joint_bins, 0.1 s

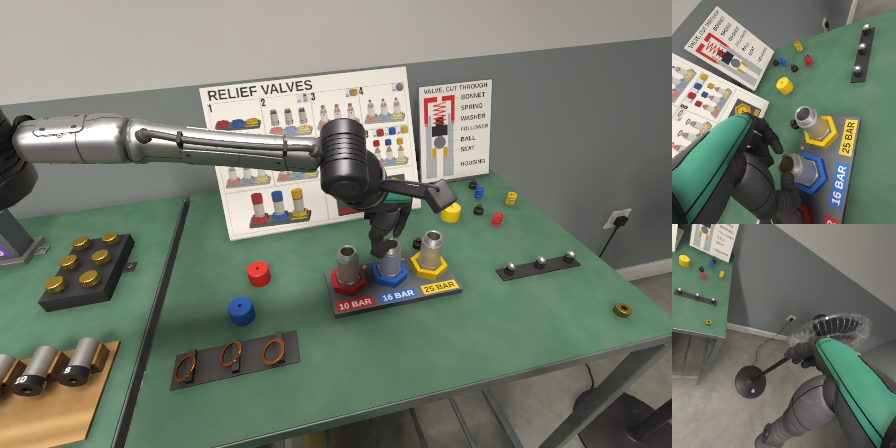R joints 2 80 67 104 89 -114 5, 329 -498 356, 0 1 -100, 100 1 0, 96, tips 15 -12 123, 21 106 124, 4 106 125, -13 107 122, -28 104 102. L joints 114 43 -109 110 65 -57 62, 542 77 82, 0 0 -100, -96 27 0, 13, tips 17 -27 107, 17 -67 108, 6 -43 74, -10 -41 63, -22 -40 58. Torso joints 221. Base. Head 18 30. Camera 153 28 432, 74 26 -62, 30 -95 -5

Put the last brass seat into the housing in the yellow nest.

137 127 119 128 128 128 130 255 128 128 128 128 128 128 128 128 128 128 128 128 128 128 128 128 128 128 128 128 128 128 35 128 128 128 128 128 128 128 128 128 128 128 129 128 128 128 128 128 128 128 128 128
